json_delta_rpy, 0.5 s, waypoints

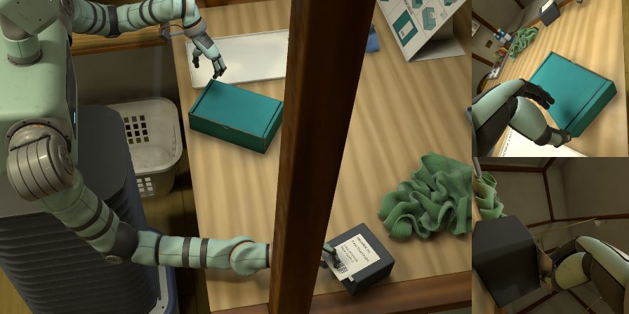R 613 -376 880, 76 -47 -45, 60 23 77, 0, tips 14 35 103, 18 47 105, 4 43 104. L 412 228 941, -11 9 -99, -76 64 14, 48, tips 13 -9 104, 17 -69 105, 4 -69 105. Base. Camera 309 -953 2082, 9 60 -79, 99 -17 -1

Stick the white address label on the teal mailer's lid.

{"right": {"position": {"x": -1.6, "y": 0.9, "z": 15.8}, "rotation": {"roll": 0.0, "pitch": 0.3, "yaw": 0.0}, "thumb": {"thumb_x": 0.5, "thumb_y": 9.6, "thumb_z": -3.8}, "index": {"index_x": -1.1, "index_y": -10.0, "index_z": -4.1}, "middle": {"middle_x": 0.1, "middle_y": -3.6, "middle_z": -1.9}}, "left": {"position": {"x": 0.6, "y": -0.1, "z": -0.2}, "thumb": {"thumb_x": 0.1, "thumb_y": 0.4, "thumb_z": -0.4}, "index": {"index_x": 0.0, "index_y": -0.1, "index_z": 0.0}, "middle": {"middle_x": 0.0, "middle_y": -0.1, "middle_z": 0.0}}, "base": {"forward": -0.1, "left": 0.0, "turn_left": 0.0}}
